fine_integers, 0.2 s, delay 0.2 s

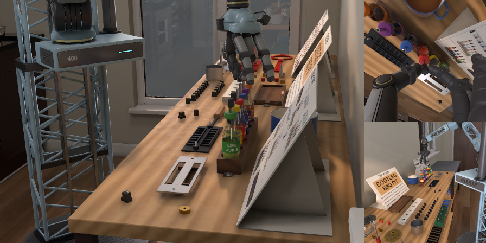R 793 190 232, 7 -1 -100, 99 -12 7, 9, tips 0 -18 175, 30 100 175, 0 14 177, -30 95 176. Base. Camera 1930 -724 546, -81 51 -30, 54 84 -3
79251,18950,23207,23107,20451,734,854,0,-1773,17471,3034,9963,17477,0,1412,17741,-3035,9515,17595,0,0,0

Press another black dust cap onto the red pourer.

79306,18891,22506,23021,20508,766,0,0,-245,16807,3034,9932,17494,0,-1066,16548,-3034,9489,17606,6,1,0
